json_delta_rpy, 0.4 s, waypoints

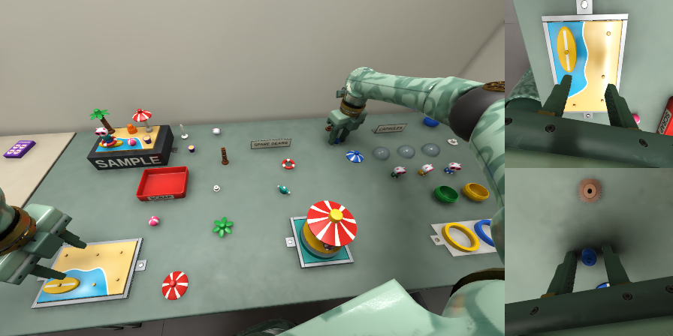R 578 -497 13, 1 1 -100, 0 -100 -1, 36. L 411 280 77, 0 0 -100, 87 -49 0, 47. Base. Head -20 50. Camera 177 -26 497, 60 -22 -77, -34 -94 0

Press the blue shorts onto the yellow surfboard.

{"right": {"position": {"x": 0.4, "y": -0.1, "z": -0.5}}, "left": {"position": {"x": 63.6, "y": -132.5, "z": -14.4}, "rotation": {"roll": -0.2, "pitch": 0.2, "yaw": -28.6}}, "base": {"forward": -0.1, "left": -0.1, "turn_left": 0.0}}
